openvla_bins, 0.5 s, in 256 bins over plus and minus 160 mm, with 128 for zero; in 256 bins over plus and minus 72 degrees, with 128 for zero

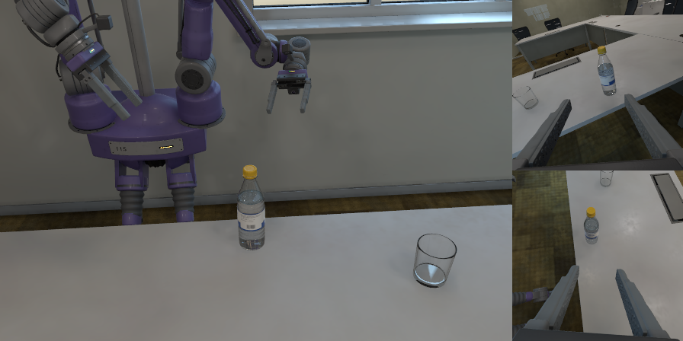R -260 -131 965, 59 73 36, -17 54 -82, 55. L 80 -167 1261, -20 78 -59, -95 -2 30, 80. Camera 768, -2 -84 -54

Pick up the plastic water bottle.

188 147 146 132 106 155 175 112 198 75 128 137 143 255
